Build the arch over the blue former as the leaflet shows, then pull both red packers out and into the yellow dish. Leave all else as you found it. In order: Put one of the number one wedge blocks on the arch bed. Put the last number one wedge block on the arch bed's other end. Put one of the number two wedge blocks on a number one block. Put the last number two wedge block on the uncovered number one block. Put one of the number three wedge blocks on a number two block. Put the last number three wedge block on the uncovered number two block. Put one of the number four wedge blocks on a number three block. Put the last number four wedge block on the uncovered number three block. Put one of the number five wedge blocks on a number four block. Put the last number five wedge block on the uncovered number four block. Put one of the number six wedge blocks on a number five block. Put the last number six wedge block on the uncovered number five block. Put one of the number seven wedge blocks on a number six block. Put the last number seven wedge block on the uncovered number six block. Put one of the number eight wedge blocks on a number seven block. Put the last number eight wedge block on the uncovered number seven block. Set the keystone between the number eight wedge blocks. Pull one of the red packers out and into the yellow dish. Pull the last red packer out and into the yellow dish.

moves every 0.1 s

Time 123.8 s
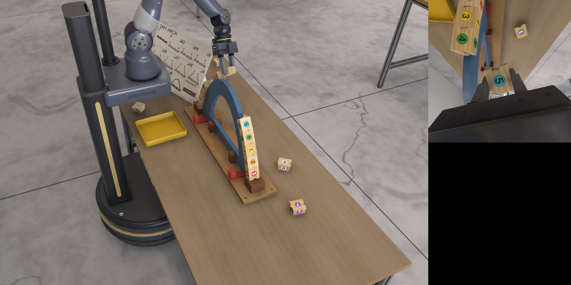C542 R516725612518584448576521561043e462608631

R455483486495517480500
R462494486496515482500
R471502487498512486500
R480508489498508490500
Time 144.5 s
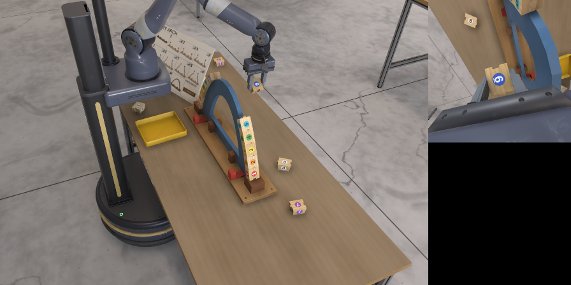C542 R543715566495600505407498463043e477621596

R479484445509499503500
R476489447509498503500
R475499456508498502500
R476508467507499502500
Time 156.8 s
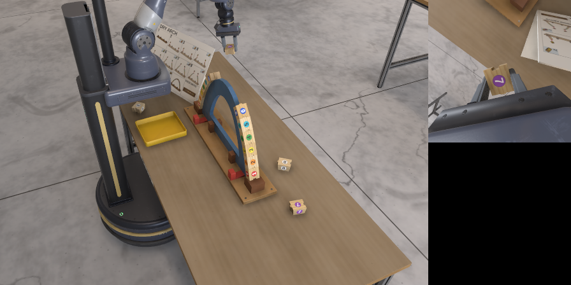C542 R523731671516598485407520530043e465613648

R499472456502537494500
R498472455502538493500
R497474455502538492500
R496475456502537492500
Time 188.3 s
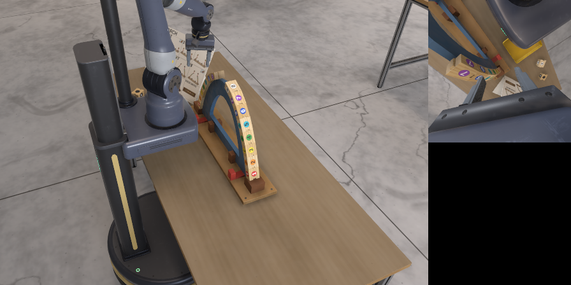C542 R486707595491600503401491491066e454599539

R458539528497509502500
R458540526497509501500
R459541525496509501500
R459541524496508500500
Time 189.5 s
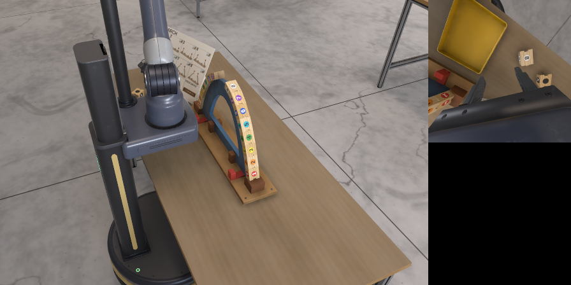C542 R430761629493599488404497529066e442625605

R461539519498506499500
R465535517498506500500
R470531514498505500500
R478526510498505500500
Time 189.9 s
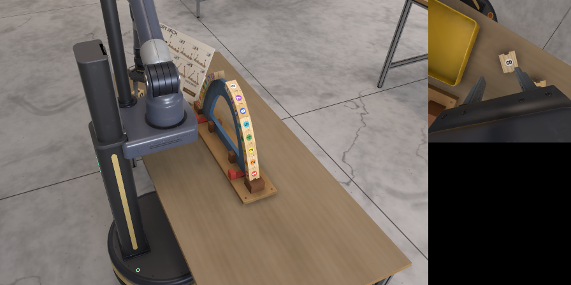C542 R415776637493599485407499537066e431641615

R485520507499504500500
R492511504
hold
hold
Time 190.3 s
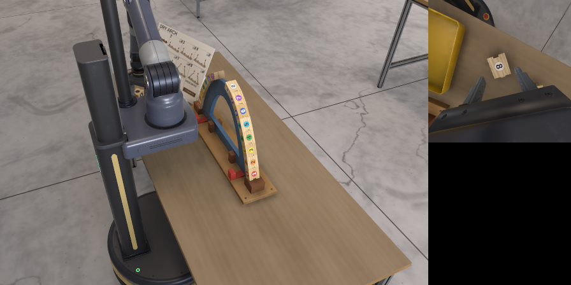C542 R410781639493598484409500540066e427646617

R501500499500500500500
hold
R500501498
R496507492500498500500
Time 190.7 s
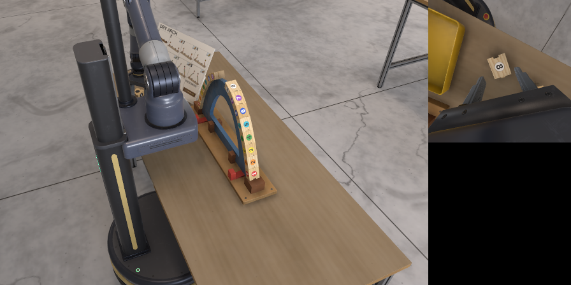C542 R410782639493598484409500540066e427647617

R493514487500496500500
R495521490500496500500
R499524496
R500521499
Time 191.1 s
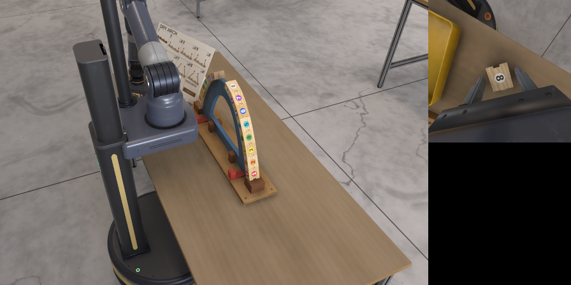C542 R408790635494598483407500536066e424653619

R500514499
R501507499
hold
hold
R500499500
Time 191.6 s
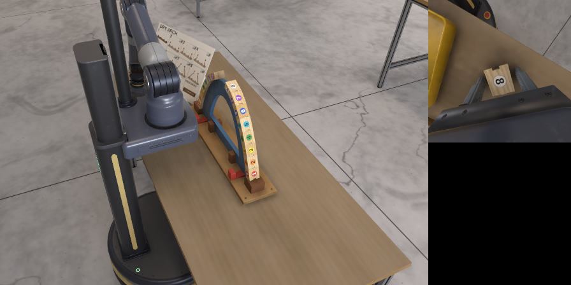C542 R408794635494598483407500536066e423657620

R500499500500500500460
R500499500500500500460
R501499499500500500460
R501500499500500500460
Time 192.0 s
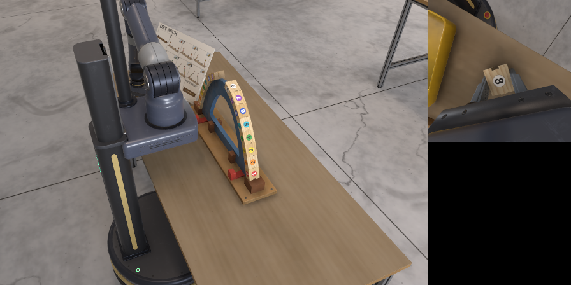C542 R408794635494598483407500536044e423657620

R501500499500500500460
R500500499500500500490
R501498499500501500490
R503488498500503500490
R507476497500506499500
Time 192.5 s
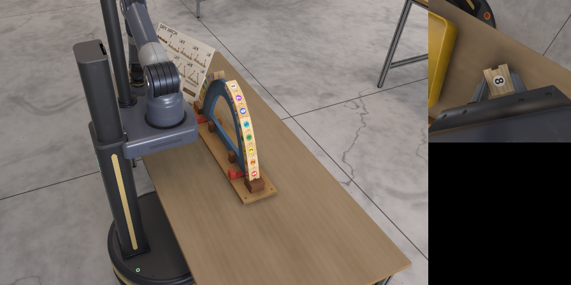C542 R408793635494598483407500537043e424655620

R517468493500511497500
R529465488499516496500
R538461484499521496500
R543459482499523496500
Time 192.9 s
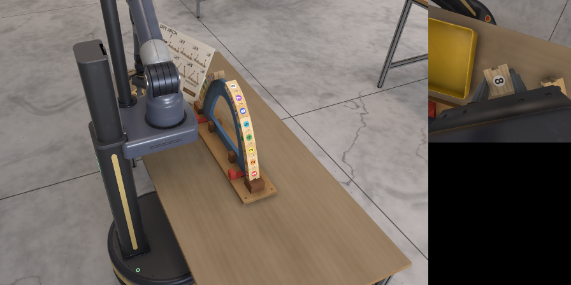C542 R417780631494599484416504554043e432640614

R544458481499523495500
R545458482498524495500
R545458483498525494500
R544457483498525494500
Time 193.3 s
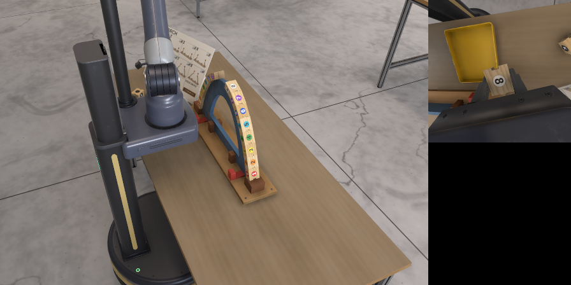C542 R439759622495599484445511583043e447623603

R543456483499525494500
R544454484499527494500
R543454485499527494500
R542454485499528494500
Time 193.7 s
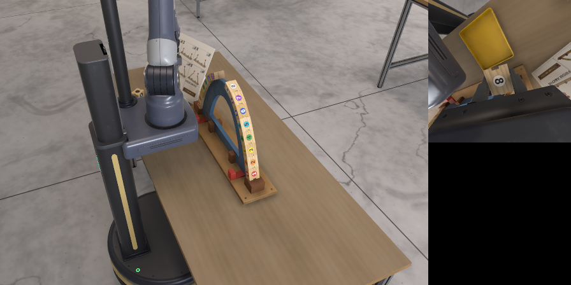C542 R457740615497599485482515597043e458609584

R541454484499528493500
R541454483500528493500
R542454481500529493500
R543455478500530493500
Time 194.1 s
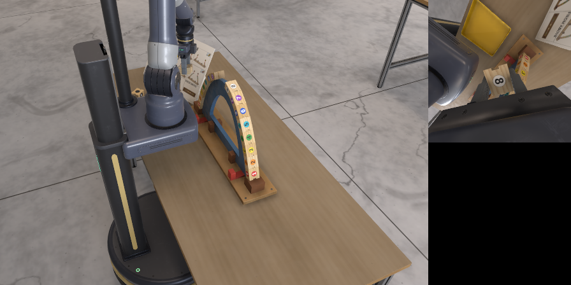C542 R472723609499599485520515597043e461601561

R543457475500530493500
R542460472500528493500
R543463469501528493500
R543468465501528493500
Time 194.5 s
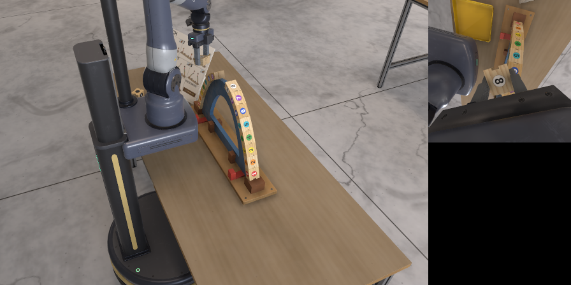C542 R490705598502599486560510579043e457599543

R543475460501527493500
R540484460500525494500
R534500465500521495500
R526514473500516496500
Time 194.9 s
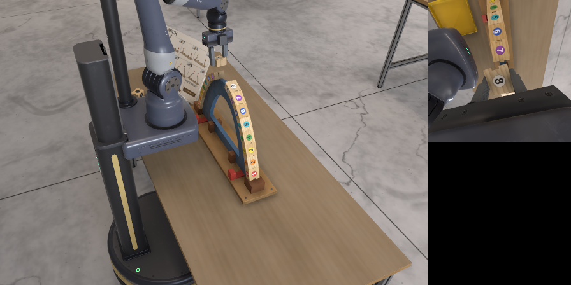C542 R508698580505599487588502548043e451599538

R515522485500509498500
R506523495
R502514500
hold
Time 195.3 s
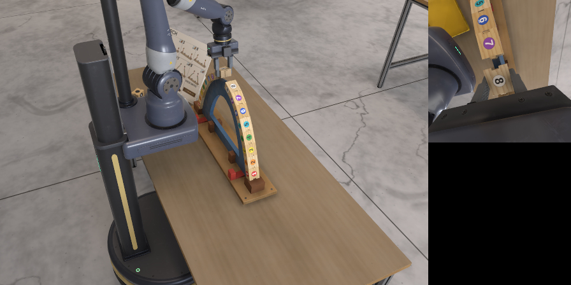C542 R512706576506599486592501540043e456599542

R500500499
hold
R500501500
R499506501
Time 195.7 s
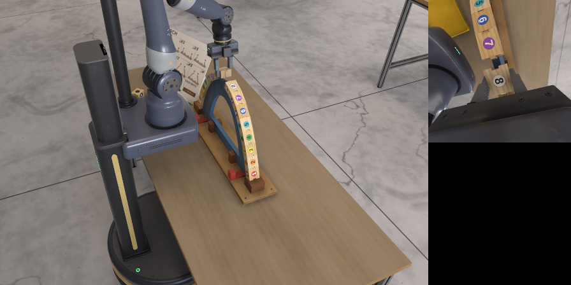C542 R512706576506599486591500540043e456599542

R498511501501500500500
R498511502
R498508503
R498506503
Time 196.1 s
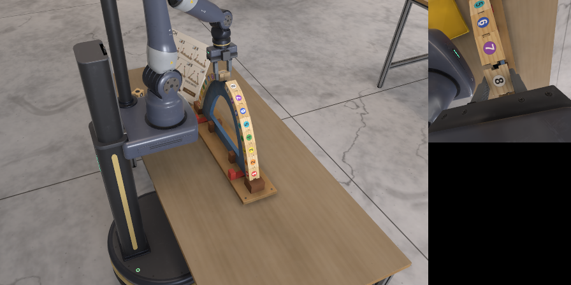C542 R511711577506599487591500540043e458599543

R499504502
R499502502
R499502501
hold
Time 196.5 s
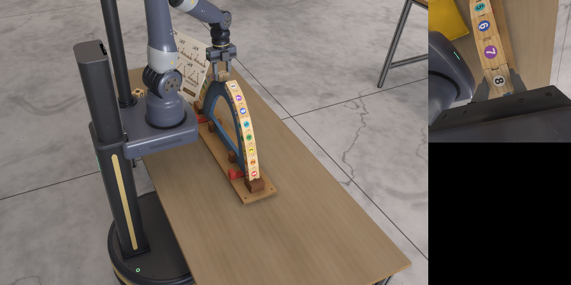C542 R511712578506599487592500540043e459599544

hold
R500500499
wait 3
R500500500500500500523
hold
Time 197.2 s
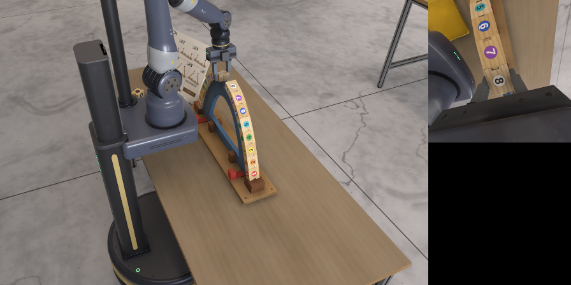C542 R510712578506599487591500540049e459599544

hold
hold
hold
hold
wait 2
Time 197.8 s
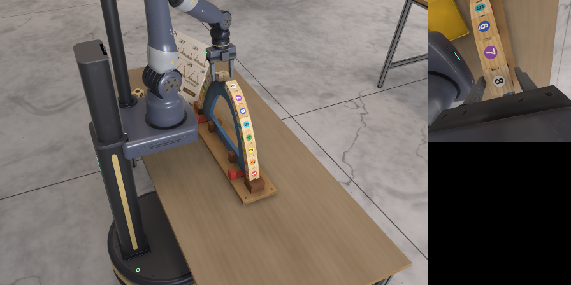C542 R510712578506599487591500540066e459599544

R499488501
R496478506500498500500
R487479520500490501500
R478488533500482503500
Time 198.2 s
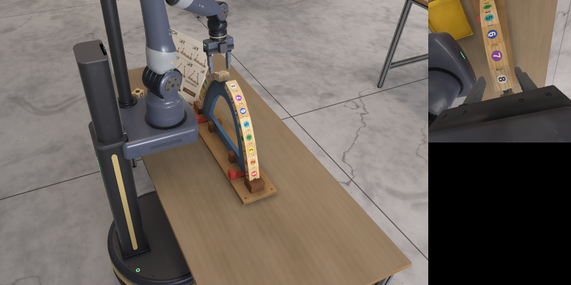C542 R507704584506599488587501549066e456599541

R470501542500477504500
R464513546500475505500
R461521546500474505500
R460526544501474505500
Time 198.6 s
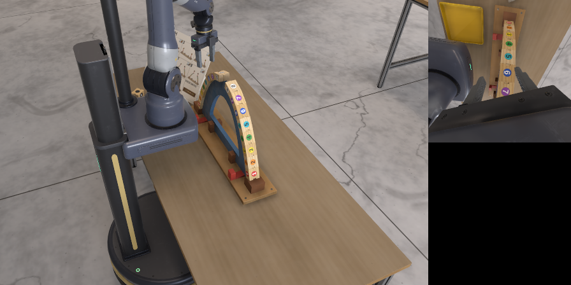C542 R492710603505599489563506577066e460599549

R460529541501474504500
R459532539501474504500
R458533536501474505500
R457535534502474505500
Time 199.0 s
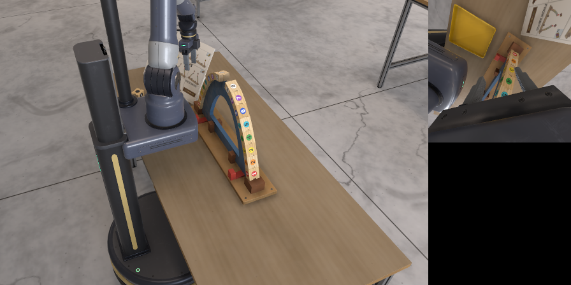C542 R474724620503600490528508595066e462602568

R457536532502474504500
R458536530502475503500
R457537530502474503500
R457537529502475503500
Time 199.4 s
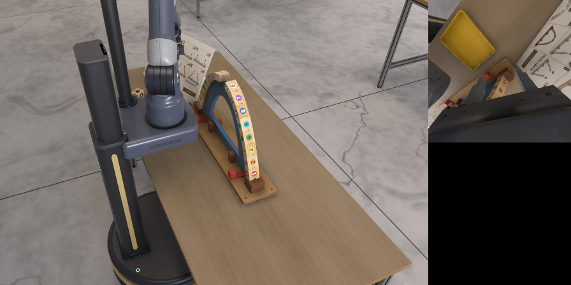C542 R456739634502600493491507599066e457611587

R457537528502475503500
R457538528502475503500
R457537529502475502500
R457536529502476502500
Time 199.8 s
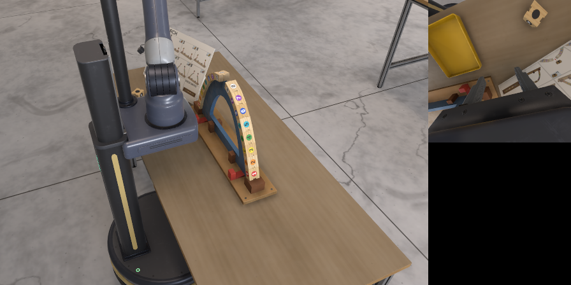C542 R440753645502600495459505591066e447623604

R456536529502476502500
R457536529502476502500
R457535529502477501500
R460532528502478501500
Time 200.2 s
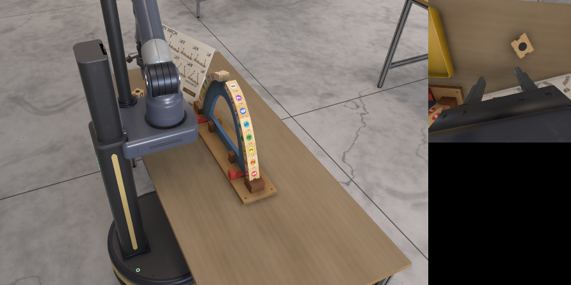C542 R421768658501600497430503572066e435639615

R464529526502480501500
R470525522502483502500
R478522516501486501500
R485518511501490501500
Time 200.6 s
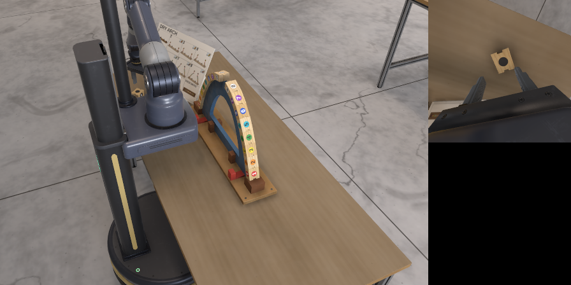C542 R407780669501600499413501549066e427654621

R492510506501495501500
hold
hold
hold
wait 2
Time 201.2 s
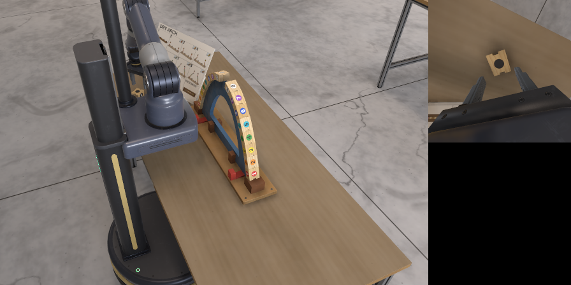C542 R406782670500600500412500547066e426657622

R501499499
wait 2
R501499500
hold
R500500498
R494506492500498500500
R490513488500497500500
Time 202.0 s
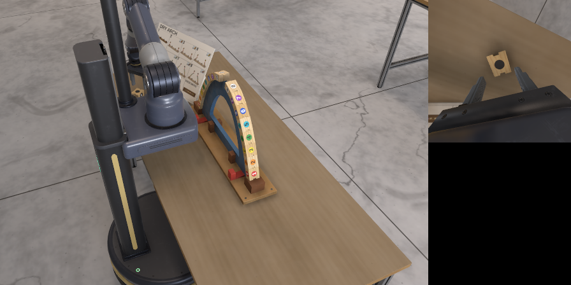C542 R405783669500600500411500546066e425657621

R492520491
R498523496500499500500
R500521499
R501515499
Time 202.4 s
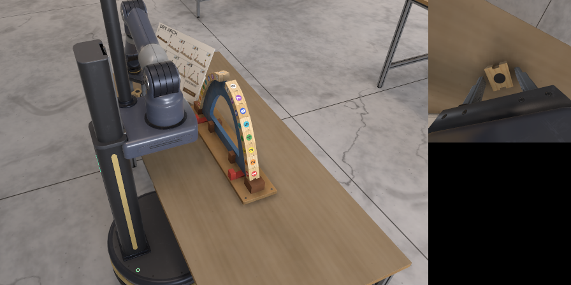C542 R403792666500600500410500544066e422664623

R501507499
R501502499
hold
hold
R500499500500500500460
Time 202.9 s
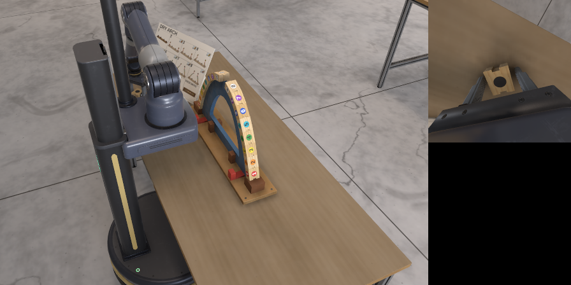C542 R403794666500600500410500544066e422666623

R500499500500500500460
R501499499500500500460
R501499499500500500460
R500499499501500500460
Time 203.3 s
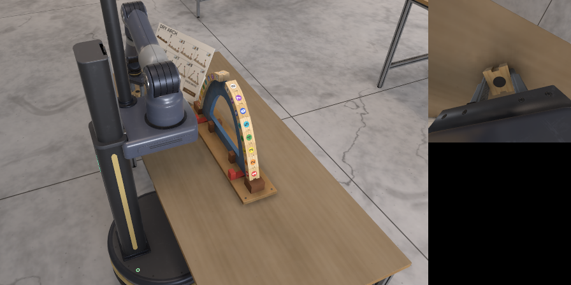C542 R403794666500600500410500544044e422666623

R500499499501500500490
R501498499500500500490
R503487499500499500490
R507475496500498500500
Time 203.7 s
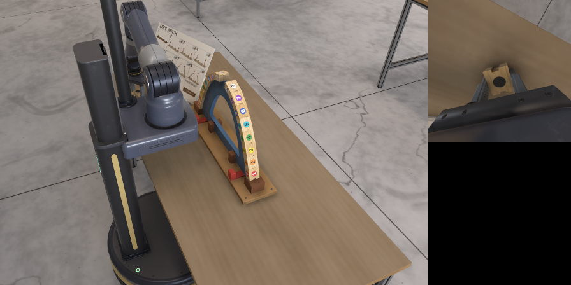C542 R403792666500600500410500544043e422664623

R517467487500497500500
R528465479499495500500
R537463473499494501500
R542463470499494501500
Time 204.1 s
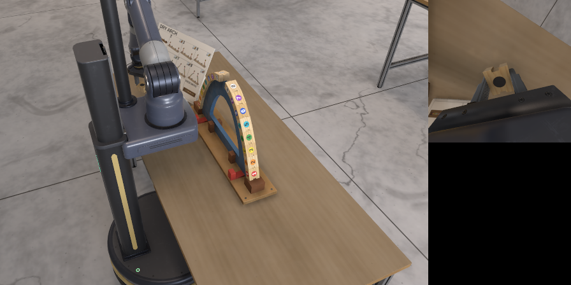C542 R412780660500600500408500539043e429647618

R544463467499494500500
R544463467499493500500
R544463467499493500500
R544463468499493500500
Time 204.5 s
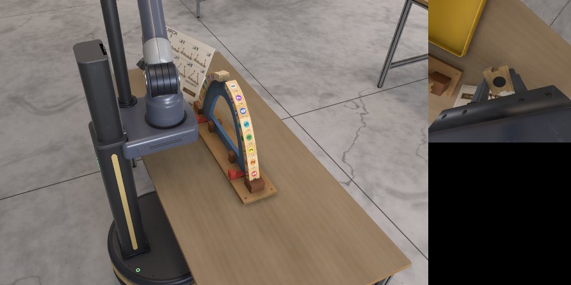C542 R430764646498600500404499530043e442628608

R543462468499493501500
R542461468499493501500
R542459468498492501500
R541458468498492500500
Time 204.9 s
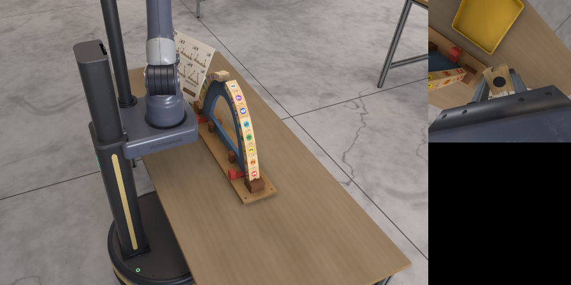C542 R450745630496600498402497518043e455613591

R540457469499492500500
R540456469500492500500
R539457469499492500500
R539456469499491500500
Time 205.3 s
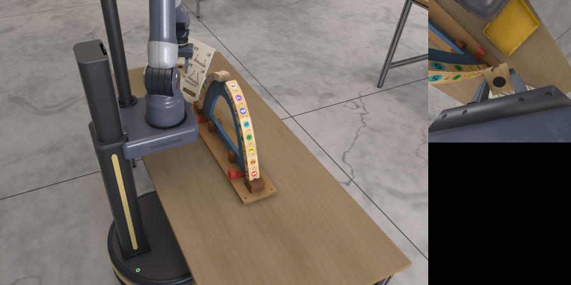C542 R467727617496600498400496506043e461602567

R539456469500490500500
R539457468500490499500
R539459466500490499500
R540461464500490499500
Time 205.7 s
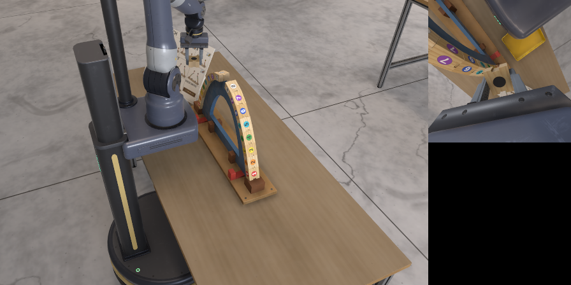C542 R483709603496600498400496491043e457599544

R542465461500490498500
R544470459500489498500
R543479457500488498500
R543487455500488498500
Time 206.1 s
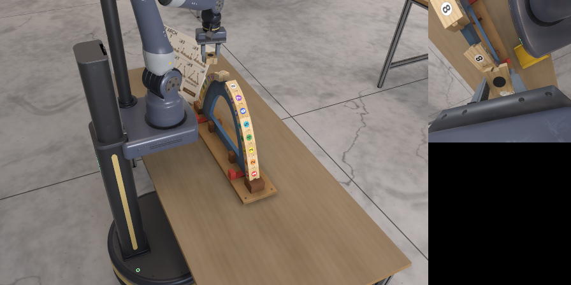C542 R500697585498600500403498475043e448600534

R538496458500490498500
R532504464500491498500
R524511473499492499500
R516513482499494499500
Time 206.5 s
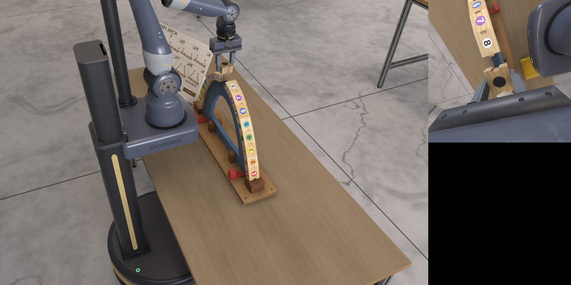C542 R512697571500600501407500463043e447599538

R508509491
hold
hold
hold
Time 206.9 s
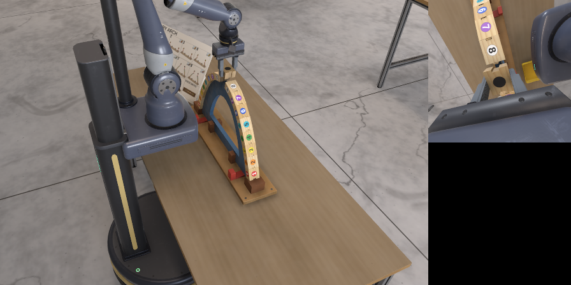C542 R515700568500600500409500459043e449599539

R501501500
R501503500
R501505500
R500505500501500500500
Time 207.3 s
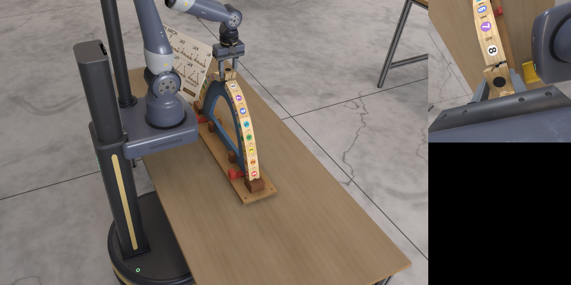C542 R515702568500600500409500459043e450599539

R500505500
R500506500
R500506500
R500506500
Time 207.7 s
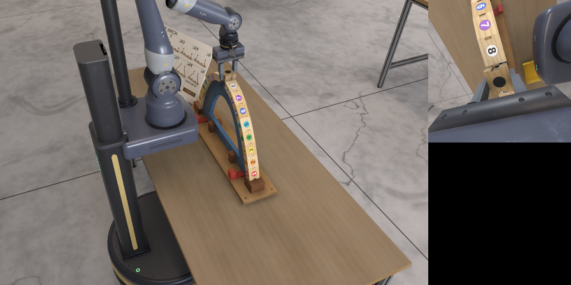C542 R515704568500600501409500460043e451599540

R500505500
R500505500
R501505499
R501506499
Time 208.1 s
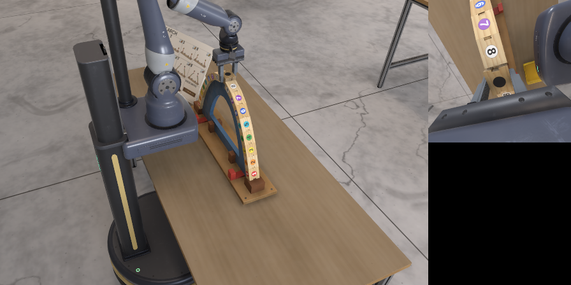C542 R516707568500600501409500460043e453599541

R500506500
R500505500
R500505499
R500505499
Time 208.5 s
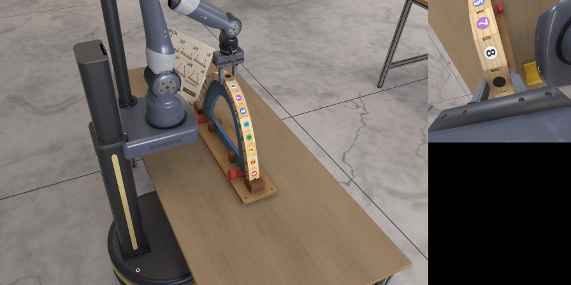C542 R515709568500600501409500460043e455599542

R500504500
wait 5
R500500499
hold
hold
R500500500500500500523
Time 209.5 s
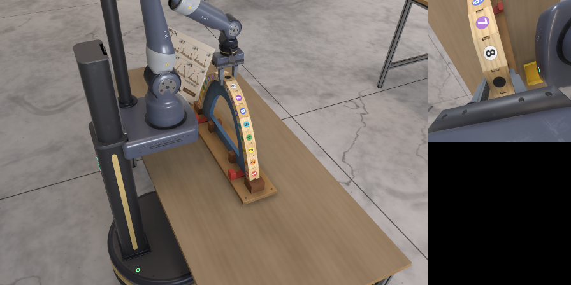C542 R515710568500600501409501460043e455599542

hold
hold
R500500499
hold
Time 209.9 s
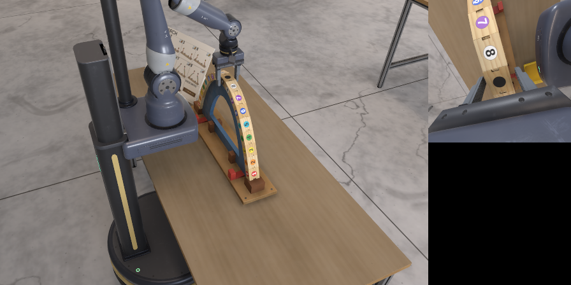C542 R515710568500600501409500459066e455599542

hold
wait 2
R500490500
R501479499500501499500
R507472495501505498500
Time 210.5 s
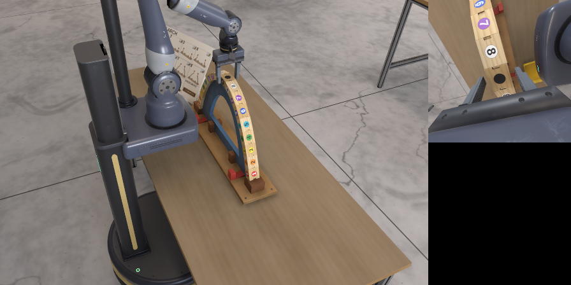C542 R516707568501600501409501460066e452599540

R515471491502511497500
R521478489504514496500
R523486488504515496500
R515494492503510497500
